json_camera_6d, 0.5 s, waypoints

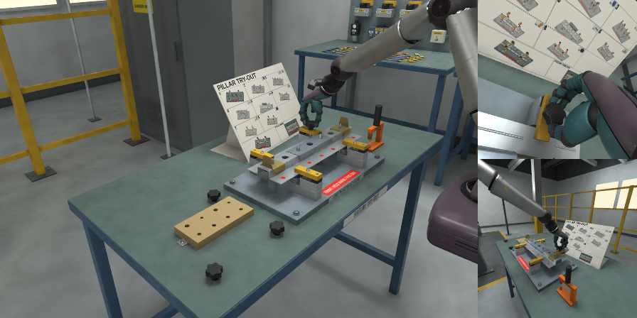R 255 -130 1322, 4 90 43, -55 -34 76, 27, tips 9 26 124, 25 66 125, 5 68 125, -10 43 56, -22 42 51. Base. Camera 591, -4 -89 -45
{"arm": {"position": [0.255, -0.130, 1.322], "rotation": [-0.832, 0.271, -0.485, -0.554, -0.341, 0.760], "gripper": 0.027, "thumb": [0.009, 0.026, 0.124], "index": [0.025, 0.066, 0.125], "middle": [0.005, 0.068, 0.125], "ring": [-0.010, 0.043, 0.056], "little": [-0.022, 0.042, 0.051]}, "base": [0.000, 0.000, 0.000]}

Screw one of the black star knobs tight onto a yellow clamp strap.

{"arm": {"position": [0.257, -0.131, 1.322], "rotation": [-0.910, -0.150, 0.386, 0.412, -0.418, 0.810], "gripper": 0.010, "thumb": [0.024, 0.055, 0.113], "index": [0.022, 0.050, 0.120], "middle": [0.005, 0.054, 0.119], "ring": [-0.010, 0.043, 0.056], "little": [-0.022, 0.042, 0.051]}, "base": [0.000, 0.000, 0.000]}
